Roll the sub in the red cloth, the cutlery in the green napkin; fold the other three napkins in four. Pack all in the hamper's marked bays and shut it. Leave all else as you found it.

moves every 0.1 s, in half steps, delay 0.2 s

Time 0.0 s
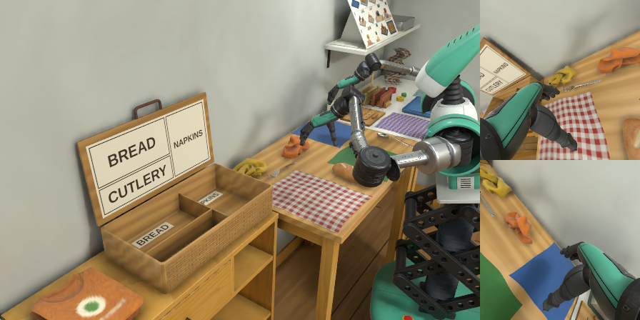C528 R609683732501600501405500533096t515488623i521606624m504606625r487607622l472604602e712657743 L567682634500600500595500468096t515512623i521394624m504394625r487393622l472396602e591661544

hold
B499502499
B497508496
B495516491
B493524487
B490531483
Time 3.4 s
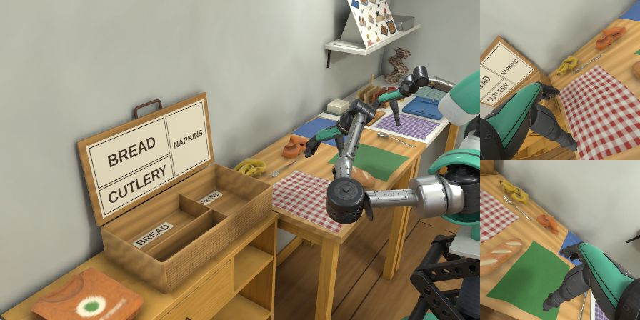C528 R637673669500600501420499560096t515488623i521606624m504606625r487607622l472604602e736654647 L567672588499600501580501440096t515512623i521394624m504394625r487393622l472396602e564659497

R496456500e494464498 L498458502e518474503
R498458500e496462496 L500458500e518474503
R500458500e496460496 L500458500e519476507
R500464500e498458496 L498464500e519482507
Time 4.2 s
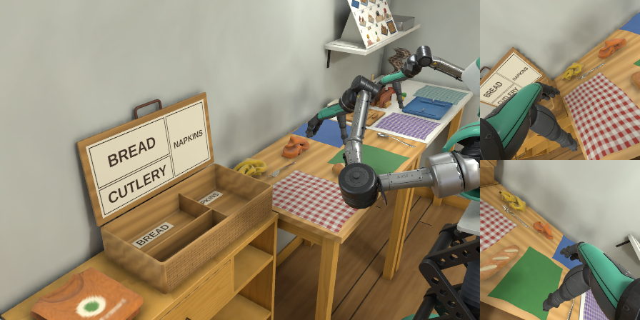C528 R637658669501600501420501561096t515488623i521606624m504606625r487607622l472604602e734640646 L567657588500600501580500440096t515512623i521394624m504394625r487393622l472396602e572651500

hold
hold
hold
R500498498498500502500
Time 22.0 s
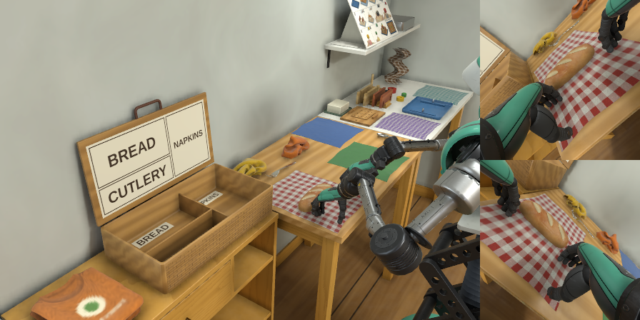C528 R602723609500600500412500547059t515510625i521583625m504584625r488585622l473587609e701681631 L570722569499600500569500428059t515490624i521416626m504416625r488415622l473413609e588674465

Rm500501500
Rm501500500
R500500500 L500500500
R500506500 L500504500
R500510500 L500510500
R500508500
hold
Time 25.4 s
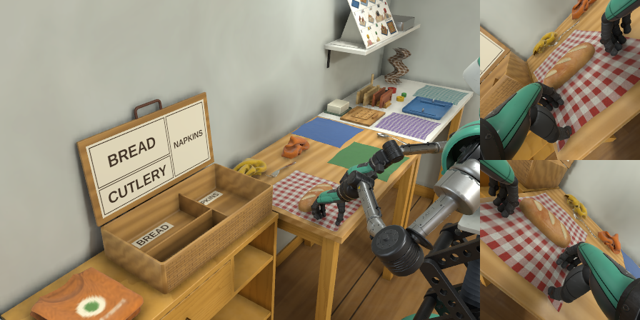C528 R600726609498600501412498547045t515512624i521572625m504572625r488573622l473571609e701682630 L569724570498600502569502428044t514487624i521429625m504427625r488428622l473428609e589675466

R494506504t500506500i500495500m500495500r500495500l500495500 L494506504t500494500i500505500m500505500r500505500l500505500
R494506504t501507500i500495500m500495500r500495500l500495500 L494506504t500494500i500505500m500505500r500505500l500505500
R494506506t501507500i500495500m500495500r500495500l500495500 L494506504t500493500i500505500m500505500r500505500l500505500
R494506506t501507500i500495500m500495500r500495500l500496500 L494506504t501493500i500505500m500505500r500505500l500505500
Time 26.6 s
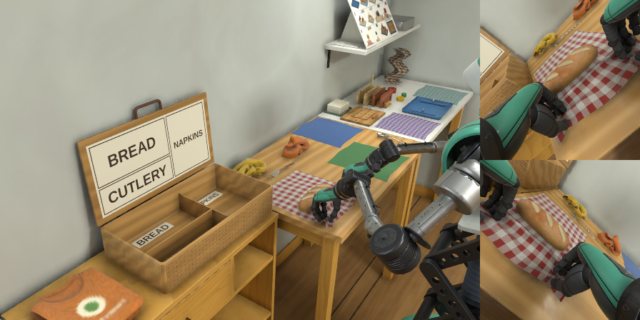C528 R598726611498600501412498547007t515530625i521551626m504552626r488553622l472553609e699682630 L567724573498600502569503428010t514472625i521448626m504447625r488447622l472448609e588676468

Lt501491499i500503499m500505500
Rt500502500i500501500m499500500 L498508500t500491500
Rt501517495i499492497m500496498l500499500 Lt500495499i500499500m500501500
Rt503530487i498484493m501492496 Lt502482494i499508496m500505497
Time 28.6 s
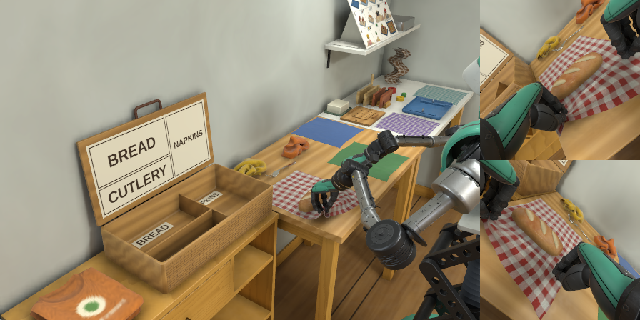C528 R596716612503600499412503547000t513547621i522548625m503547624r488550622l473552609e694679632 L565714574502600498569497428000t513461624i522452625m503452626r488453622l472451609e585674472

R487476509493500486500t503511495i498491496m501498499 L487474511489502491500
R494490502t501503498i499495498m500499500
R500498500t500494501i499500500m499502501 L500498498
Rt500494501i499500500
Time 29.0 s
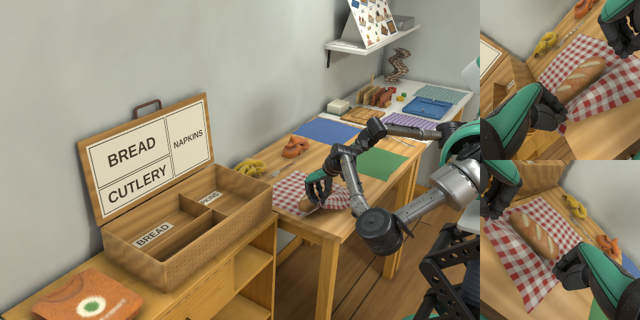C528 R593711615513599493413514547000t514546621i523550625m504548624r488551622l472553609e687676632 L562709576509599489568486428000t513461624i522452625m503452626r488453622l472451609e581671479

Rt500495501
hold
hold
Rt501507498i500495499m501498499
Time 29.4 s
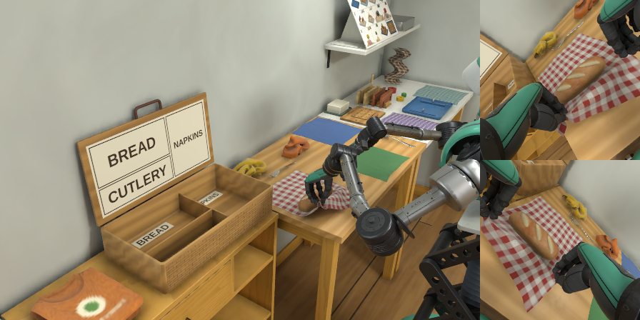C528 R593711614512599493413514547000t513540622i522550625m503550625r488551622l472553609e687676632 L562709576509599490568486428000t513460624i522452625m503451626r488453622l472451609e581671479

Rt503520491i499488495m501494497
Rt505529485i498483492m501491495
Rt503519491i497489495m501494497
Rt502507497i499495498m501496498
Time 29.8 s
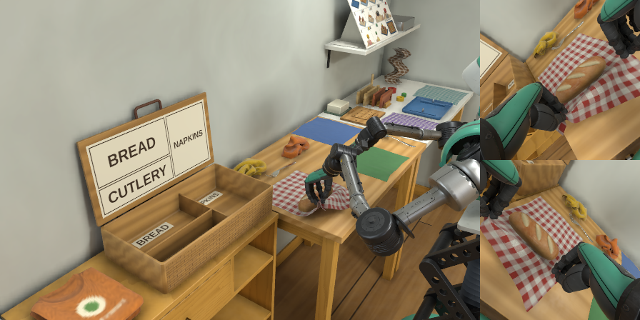C528 R593711614512599493413514547000t512547620i521547624m503550625r488551622l472553609e687676632 L562709576509599490568486428000t513460624i522452625m503451626r488453622l472451609e581671478

Rt501499500i500499500m501498499
Rt500492502i498504502m500499500
Rt500493502m499500500
Rm499500500
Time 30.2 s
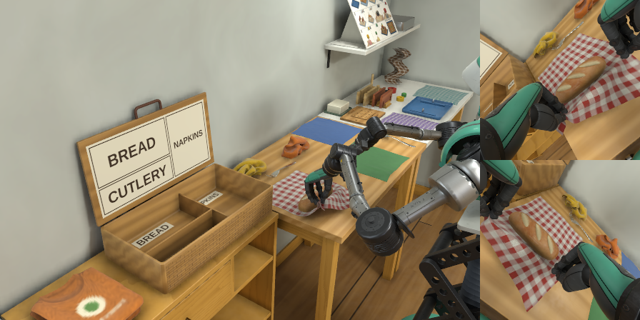C528 R593711614512599493413514547000t513544621i523548625m504550625r488551622l472553609e687676632 L562709576509599490568486428000t513460624i522452625m503451626r488453622l472451609e581671479

Rm501500500
Rm501500500
hold
Rm500499499
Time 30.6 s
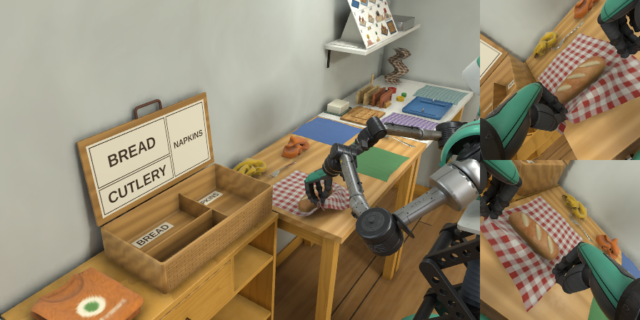C528 R593711614512599493413514547000t513541622i522548625m504550625r488551622l472553609e687676632 L562709576509599490568486428000t513460624i522452625m503451626r488453622l472451609e581671479

hold
hold
hold
Rm500499500
hold
Rt501500500
Ri500501500
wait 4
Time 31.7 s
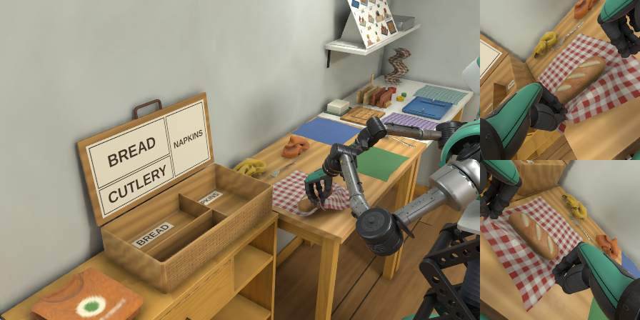C528 R593711614512599493413514547000t513540622i522547625m504550625r488551622l472553609e687676632 L562709576509599490568486428000t513460624i522452625m503451626r488453622l472451609e581671479

hold
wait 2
R504500496502502502500t501500501i502504502m500500499r500501500l500501500
R507502489502504504500t501491502i502512504m500509501r499510501l498509502
R509504487502504504500t501477502i501526503m500520502r499524501l498521502
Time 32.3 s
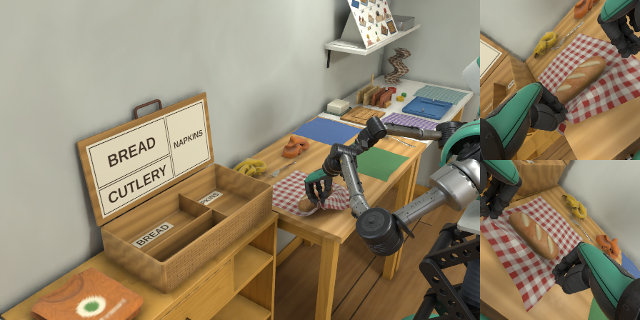C528 R593711614512599493413514547000t513540622i522547625m504550625r488551622l472553609e687677632 L562709576509599490568486428000t513460624i522452625m503451626r488453622l472451609e581671479

R507504487502504504500t500471501i499530501m500528501r500527500l501527500
R505506490502506504500t500478500i499521499m500520499r501518499l502521499
R505506490502506504500t501489500i498513498m500514499r501511499l501513498
R505508490502504504500m500508499r500506499l500506499
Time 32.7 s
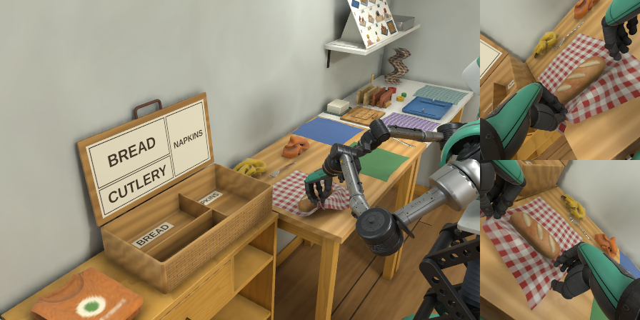C528 R594712612509600495414510551050t513512624i523579627m504577626r487579622l472581610e689678631 L562709576509599490568486428000t513460624i522452625m503451626r488453622l472451609e581671479

R505508490502504504500i499503499
R505510490502504504500
R505508492502504504500t501501500
R505510492502506504500
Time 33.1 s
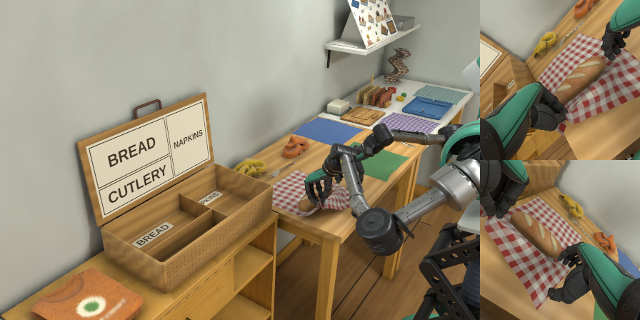C528 R595714610506600497416507554061t514509624i522584626m503584625r487585621l472587609e690680630 L562709576509599490568486428000t513460624i522452625m503451626r488453622l472451609e581671479

R506510494502506504500
R503512492502504504500
R504512494502504504500
R502512494502506504500
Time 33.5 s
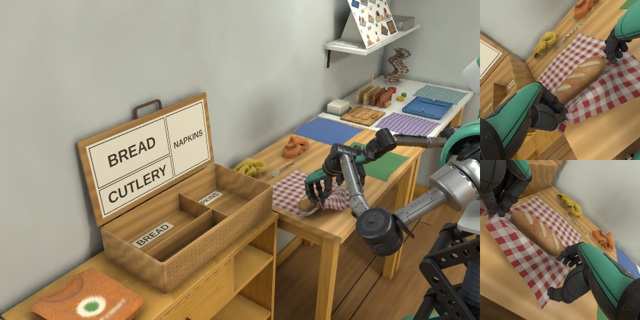C528 R596716608503600498418504556060t515509624i522585626m503585625r487585621l472587609e692681629 L562709576509599490568486428000t513460624i522452625m503451626r488453622l472451609e581671479

R502512496502504504500
R502514496502502504500
R502516496
R500518496
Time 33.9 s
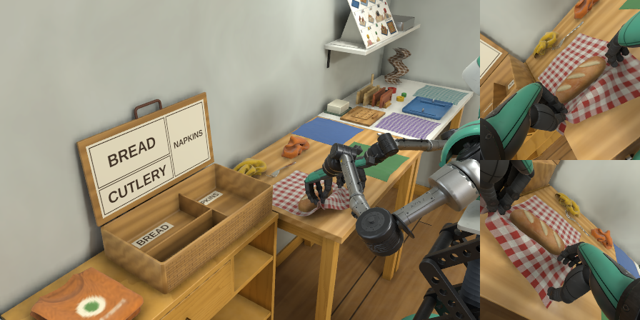C528 R596719607500600500419500559060t515509624i522585626m503585625r487585621l472587609e693683628 L562709576509599490568486428000t513460624i522452625m503451626r488453622l472451609e581671479

R500520498
R500518498
R500516498
R500514500
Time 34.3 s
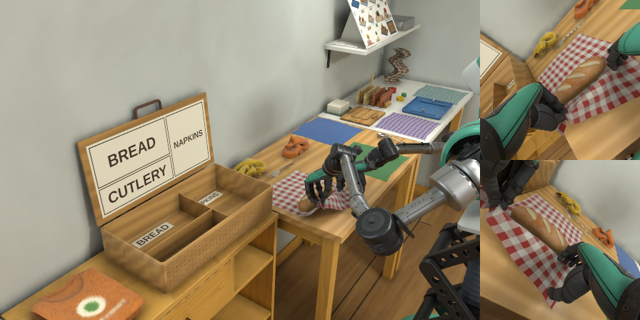C528 R596723607500600500419500559060t515509624i522585626m503585625r487585621l472587609e694684627 L562709576509599490568486428000t513460624i522452625m503451626r488453622l472451609e581671479

R500512500
R500510500e500496504
R500508500
R500506500
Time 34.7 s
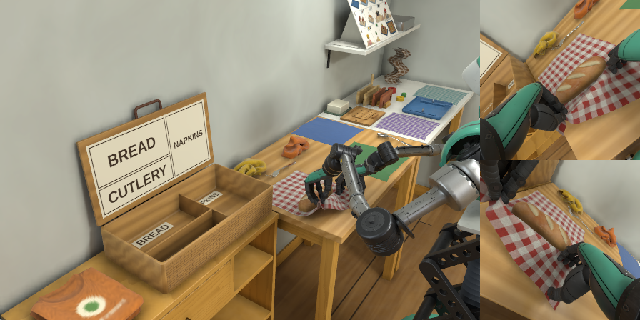C528 R596725607500600500419500559060t515509624i522585626m503585625r487585621l472587609e694684627 L562709576509599490568486428000t513460624i522452625m503451626r488453622l472451609e581671479

R502506500
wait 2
Rt500504500i499498499m501497500r500497500l501498500
Rt500506500i499496499m501495500r500495500l501496500
Ri500495500m500495500r500495500l500496500
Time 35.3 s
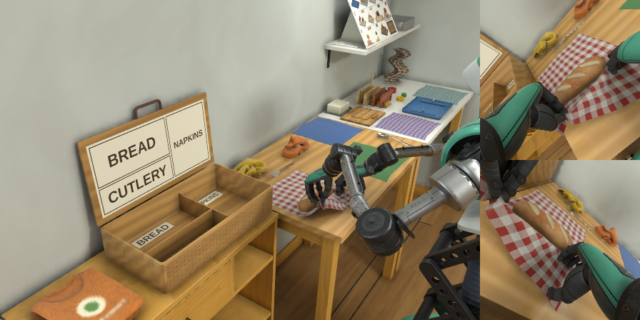C528 R596726607500600500419500559060t515509624i521584626m504585625r487585621l472587609e694684627 L562709576509599490568486428000t513460624i522452625m503451626r488453622l472451609e581671479

Ri500495500m500495500r500495500l500497500
R500506502t500505500i500495500m500495500r500495500l500497500
Ri500495500m500495500r500495500l500497500
Rt500505500i500496500m500495500r500495500l500497500
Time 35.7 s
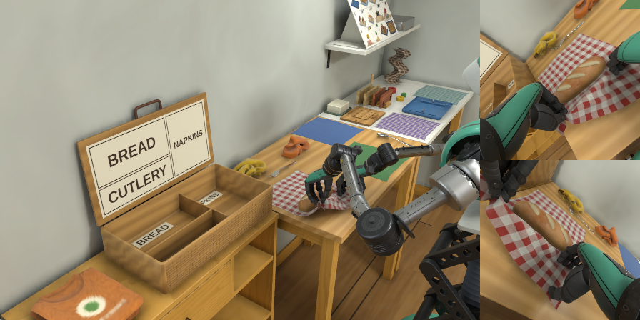C528 R596726607500600500419500559050t515512624i521577625m504578625r487577621l473581610e694684627 L562709576509599490568486428000t513460624i522452625m503451626r488453622l472451609e581671479

Rt500505500i500496500m500495500r500495500l500497500
Ri500496500m500495500r500495500l500497500
Rt500505500i500496500m500495500r500495500l500497500
Rt500506500i500496500m500495500r500495500l500496500
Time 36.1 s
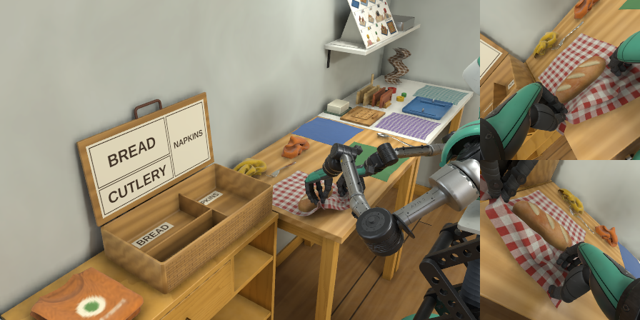C528 R596726607500600500419500559043t515514624i521573625m504572625r487571621l473578610e694684627 L562709576509599490568486428000t513460624i522452625m503451626r488453622l472451609e581671479

Ri500496500m500495500r500495500
Rt500506500i500496500m500495500r500495500l500496500
Ri500496500m500495500r500495500l500496500
Rt500506500i500496500m500495500r500495500l500496500
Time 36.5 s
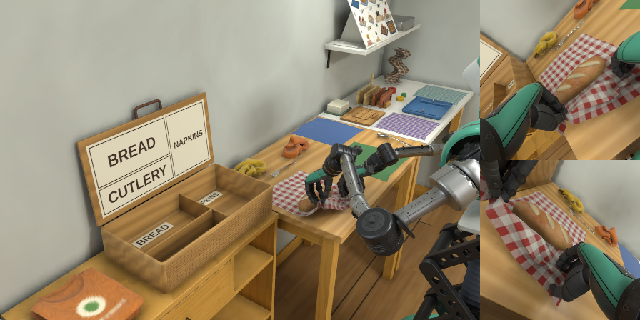C528 R596726607500600500419500559035t515517624i521567625m504566625r487565621l472573610e694684627 L562709576509599490568486428000t513460624i522452625m503451626r488453622l472451609e581671479

Rt500506500i500496500m500495500r500495500l500495500
Rt501506500i500496500m500495500r500495500l500495500
Rt501506500i500496500m500495500r500495500l500494500
Rt501507500i500496500m500495500r500495500l500494500
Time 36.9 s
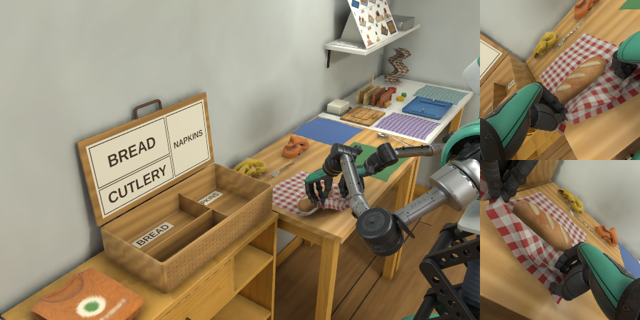C528 R596726607500600500419500559025t514521624i521562625m504560625r487558622l472567610e694684627 L562709576509599490568486428000t513460624i522452625m503451626r488453622l472451609e581671479

Rt500507500i500496500m500495500r500495500l500494500
Rt500507500i500495500m500495500r500495500l500494500
Rt500507500i500495500m500495500r500495500l500494500
Rt500507500i500495500m500494500r500496500l500494500
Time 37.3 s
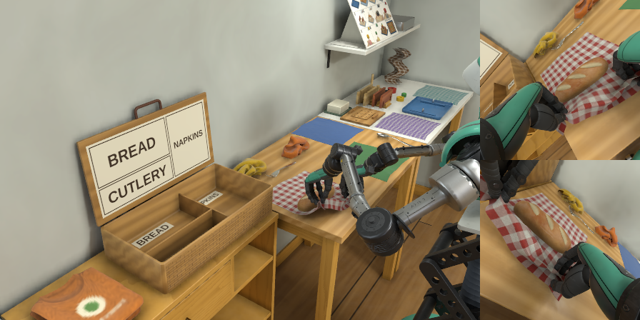C528 R596726607500600500419500559014t515526625i521557625m504554626r487552622l472560610e694684627 L562709576509599490568486428000t513460624i522452625m503451626r488453622l472451609e581671479

Rt500508500i500495500m500494500l501494500
Rt500508499i500495499l501494499
Rt500508499i500494498
Ri500497499m500498499
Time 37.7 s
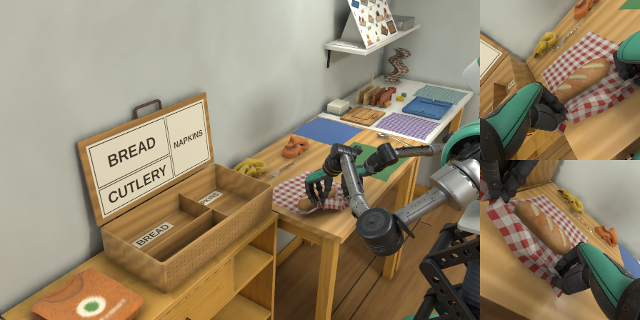C528 R596726607499600500419499559002t515533625i521552626m504548626r487547622l472552610e694684627 L562709576509599490568486428000t513460624i522452625m503451626r488453622l472451609e581671479

Rt501515496i499493498m500496498
Rt502523491i499488495m501493496
Rt503525490i498486494
hold
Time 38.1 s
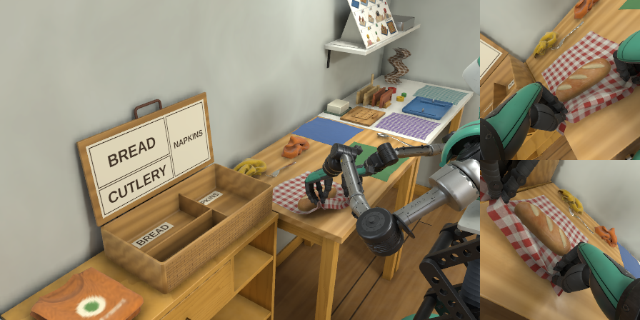C528 R596726607499600500419499559000t515535625i521551626m504548626r487547622l473549609e694684627 L562709576509599490568486428000t513460624i522452625m503451626r488453622l472451609e581671479

hold
Rm500493496
hold
hold
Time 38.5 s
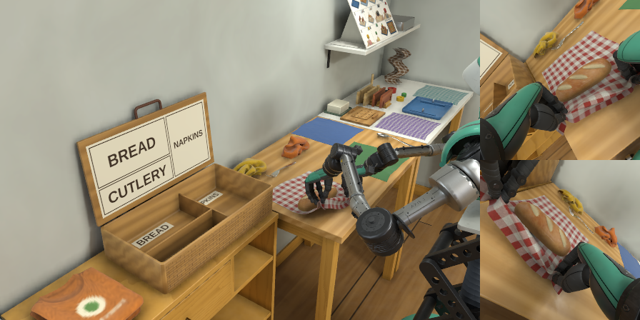C528 R596726607499600500419499559000t515536625i517551625m504547626r487547622l473549609e694684627 L562709576509599490568486428000t513460624i522452625m503451626r488453622l472451609e581671479

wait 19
R502502502500500498500
R502494504500498498500
R500486506500496500500
R501478508500494500500
R499474508500494500500
R497470510500494500500
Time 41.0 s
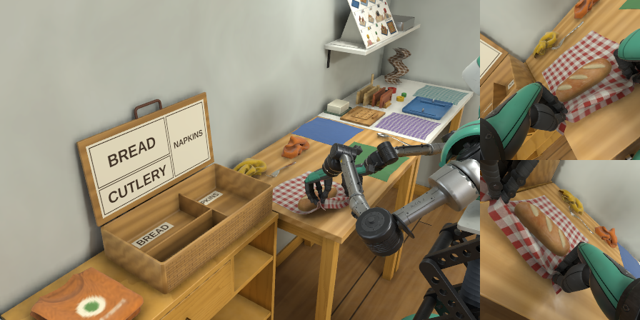C528 R596724607500600500418500557000t515536625i517551625m504547625r487547622l473549609e694683628 L562709576509599490568486428000t513460624i522452625m503451626r488453622l472451609e581671479

R493468515496492494500
R490464521493490486500
R484458525491488483500
R482456527491488485500
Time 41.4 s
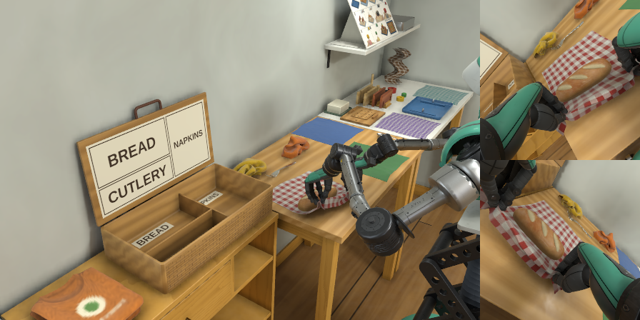C528 R595717611504600497415505552000t515536625i517551625m504547625r487547622l473549609e692680631 L562709576509599490568486428000t513460624i522452625m503451626r488453622l472451609e581671479

R487470519495492490500
hold
hold
hold
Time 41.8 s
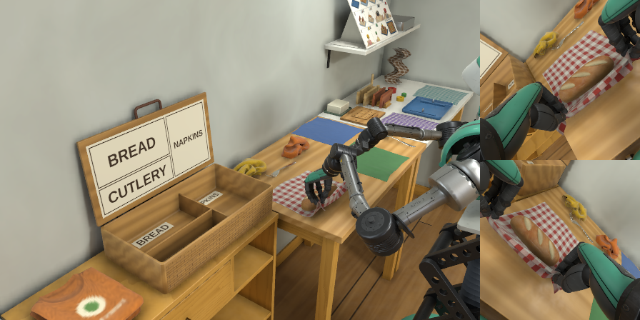C528 R593711614512599494413514547000t515536625i517551625m504547625r487547622l473549609e687676632 L562709576509599490568486428000t513460624i522452625m503451626r488453622l472451609e581671479

hold
hold
hold
R492496507498502494500 L491494509496500496500
R485492513493504490500 L479488518491502493500
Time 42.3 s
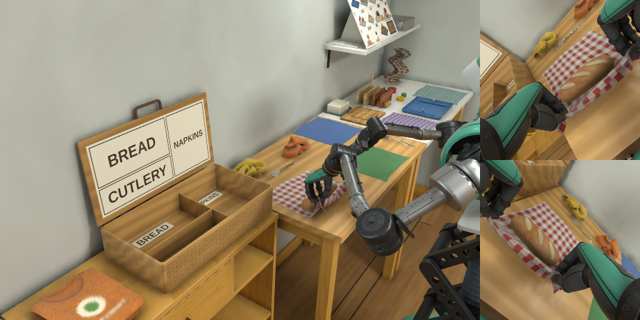C528 R593711614513599494413514547000t515536625i517551625m504547625r487547622l473549609e687676632 L562709576509599489568486428000t513460624i522452625m503451626r488453622l472451609e581671479

R479490518493504488500 L474488524489502491500
R479494518493502486500 L474490522489502491500
R479494518493502486500 L476492522489502491500
R481494517493504488500 L475492520489502491500
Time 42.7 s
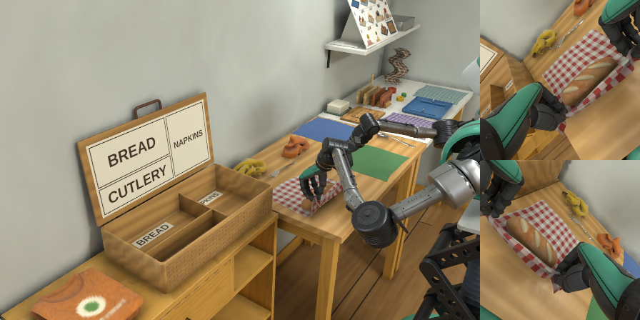C528 R589710618521597488416525548000t515536625i517551625m504547625r487547622l473549609e681674631 L557707580516597482566476429000t513460624i522452625m503451626r488453622l472451609e579670487

R481496517493504488500 L477496520489502491500
R479498518493504486500 L478498522489502491500
R479502518493502486500 L476500522489502491500
R479502518493502486500 L475502520489502489500
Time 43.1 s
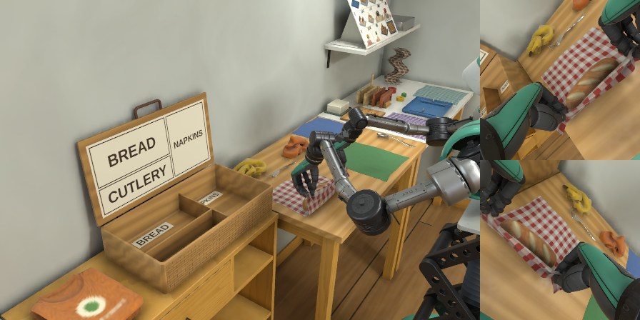C528 R585709621530594482420535549000t515536625i517551625m504547625r487547622l473549609e674671630 L553706584523594474563465430000t513460624i522452625m503451626r488453622l472451609e578667497

R479504518493502486500 L477504520487502489500
R479506518491502487500 L477506520487502491500
R479510520491502485500 L477508520487502491500
R479510520493502484500 L477510520487502491500
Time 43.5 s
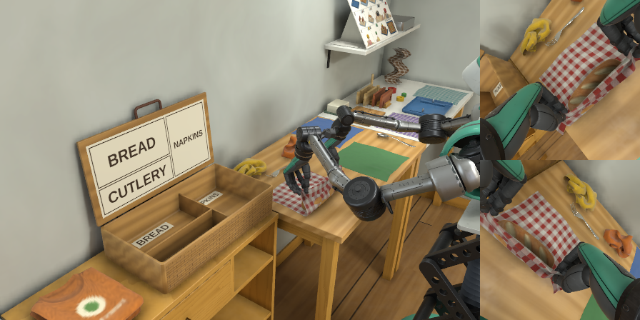C528 R582710624538589476424545547000t515536625i517551625m504547625r487547622l473549609e666667627 L549707588529589466559455433000t513459624i522452625m503451626r488453622l472451609e578663509

R477512520493502486500 L477512520487502491500
R477514518493502486500 L479512518489502491500
R479516518493500486500 L481514517489502491500t507465481
R481516517493500488500 L481516517489502491500
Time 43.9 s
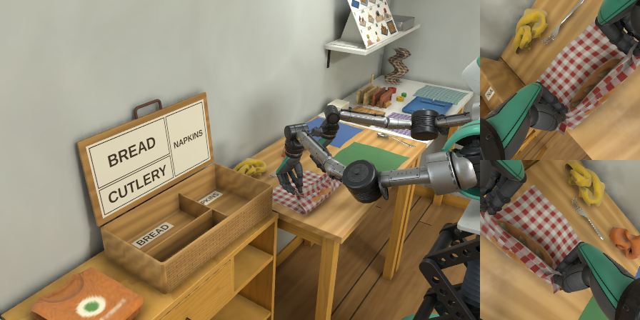C528 R577712628547583470430556545000t515536625i517551625m504547625r487547622l473549609e655660621 L545710592536583458554445436000t513459624i522452625m503451626r488453622l472451609e580657522

R489512513495502492500 L487512511492500495500
hold
hold
hold
